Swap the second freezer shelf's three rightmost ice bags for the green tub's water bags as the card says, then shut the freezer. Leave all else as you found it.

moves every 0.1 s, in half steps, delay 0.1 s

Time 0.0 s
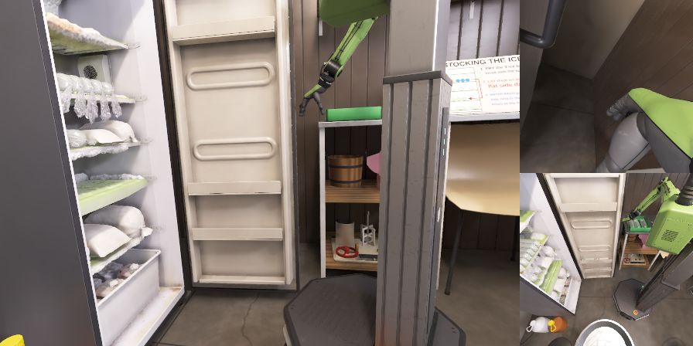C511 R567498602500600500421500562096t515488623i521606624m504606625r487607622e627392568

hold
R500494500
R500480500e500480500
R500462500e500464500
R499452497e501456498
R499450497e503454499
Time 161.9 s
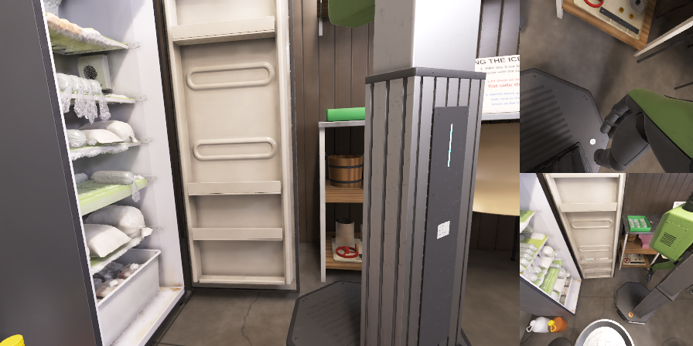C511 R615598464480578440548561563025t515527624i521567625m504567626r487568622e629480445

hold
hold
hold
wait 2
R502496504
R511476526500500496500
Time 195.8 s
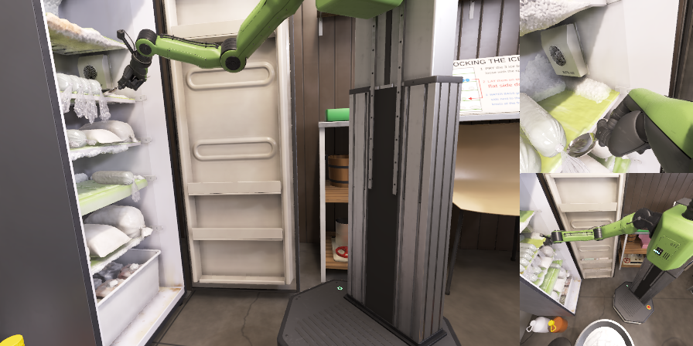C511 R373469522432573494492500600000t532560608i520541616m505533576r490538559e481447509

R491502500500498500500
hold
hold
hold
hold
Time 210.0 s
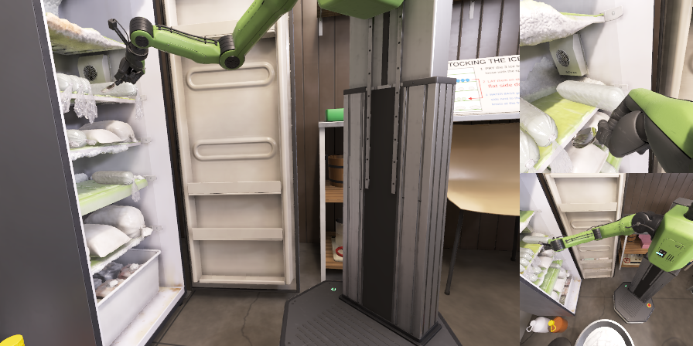C511 R379466505432574504499494600000t531560608i519547620m504534578r490537558e479445507

R481502500496498499500
R483502499
R485502498496500501500
R487502500496500501500
R487502498496500501500
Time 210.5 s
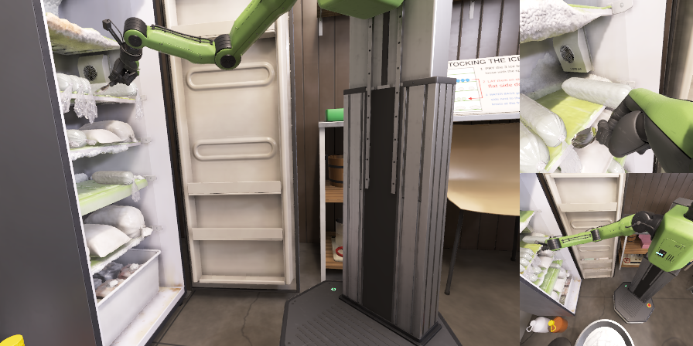C511 R374467505433574500498498600000t531560608i519547620m504534578r490537558e476446504

R487502500
R489502497498498499500
R489502497498500499500
R489502497496500499500
R489504499
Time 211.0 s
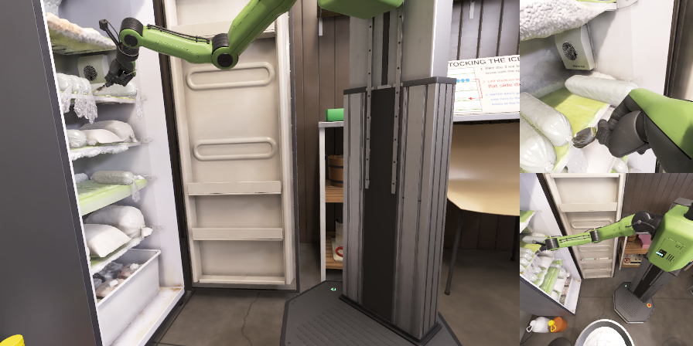C511 R372467505433574498497501600000t531560608i519547620m504534578r490538557e474446501

R493504496
R496502495500498500500
hold
hold
R497508497498498507500
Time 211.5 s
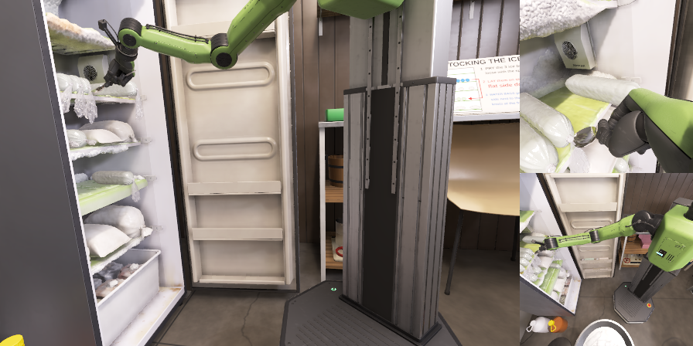C511 R371468505433574497497502600000t531561607i519547620m504534578r490538557e474445501

R497512497496498514500
R497516497495498516500
R495516497493496517500
R493520498493496517500
R492520502491496517500
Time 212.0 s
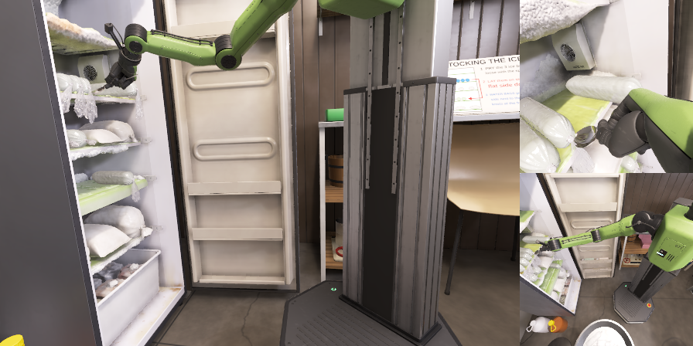C511 R371469505424565494496505600000t531560608i519547620m504535578r490538557e478447505

R492516502r500500502
Rr500500503
Rm500499498r500501504
Ri500494497r500501503
Rr499502502
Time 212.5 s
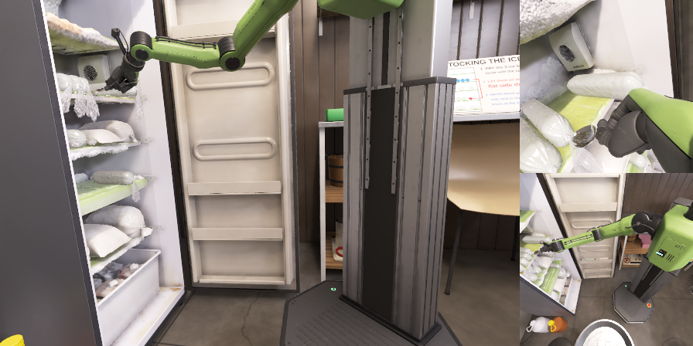C511 R370471505420559491495508600000t532560608i519546620m504534579r490537560e480447507

R495506497r499502499
R489504497
R482504497
R479504498499500496500
R479504498497500497500
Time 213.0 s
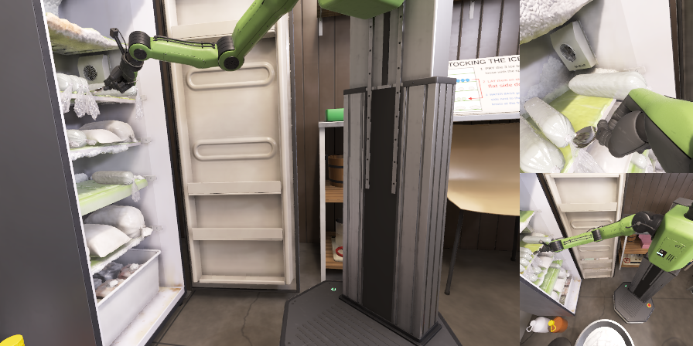C511 R368470505421560490495509599000t532560608i518545620m504534579r489538560e478447505

R477504501
R477504501498498499500
R477504501498498499500
R477504501498498499500
R478504503498498499500
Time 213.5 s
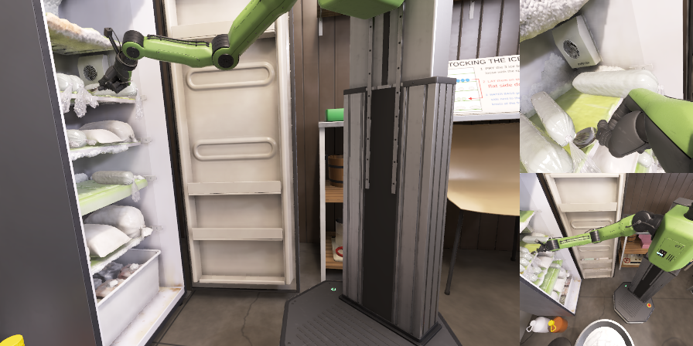C511 R362470506421560488494512599000t531560608i518545620m504534579r489538560e474446501

R478504503498498499500
R476506503496498499500
R473506502
R473506502496498499500r502499498
R476504503r502498496
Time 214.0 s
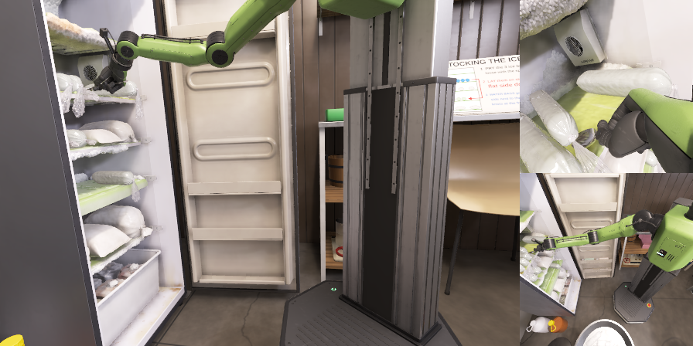C511 R357470507421560485493515599000t531559609i518545619m504534578r490538559e471444496

R487504504r503498496
R495504504499500498500t492496504r502498497
Rr500500501
Rr498501502
hold
